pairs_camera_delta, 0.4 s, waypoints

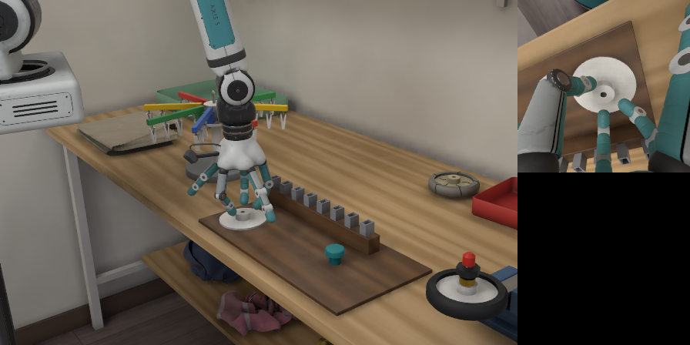R -34 66 1385, 5 93 36, 67 -30 68, 41, tips 0 -29 146, 113 -36 129, 17 23 146, -17 23 147, -113 -37 129. Base. Camera 1387, -5 -93 -36

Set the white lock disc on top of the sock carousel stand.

position x=+1 y=+9 z=+3 grip=+1 thumb thumb_x=+0 thumb_y=-1 thumb_z=+1 index index_x=+0 index_y=+0 index_z=+0 middle middle_x=+0 middle_y=+0 middle_z=+0 ring ring_x=+0 ring_y=+0 ring_z=+0 little little_x=+0 little_y=+0 little_z=+0 | base forward=+0 left=+0 turn_left=+0.0
